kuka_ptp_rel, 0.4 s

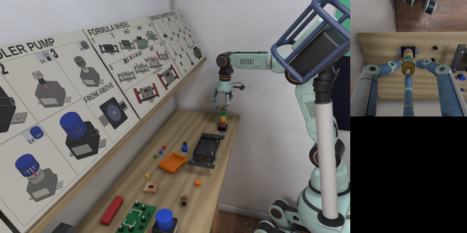R joints -1 6 76 0 84 -80, 498 11 138, 0 0 -100, 16 99 0, 38, tips 0 -27 146, 23 13 146, -24 13 146. Torso joints 26. Base. Camera -139 1116 691, 60 -67 -43, -76 -65 -4

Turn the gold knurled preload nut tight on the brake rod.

PTP_REL {A1 0.24, A2 -0.17, A3 0.23, A4 0.42, A5 -0.20, A6 -44.95}
GRIP(38.3)
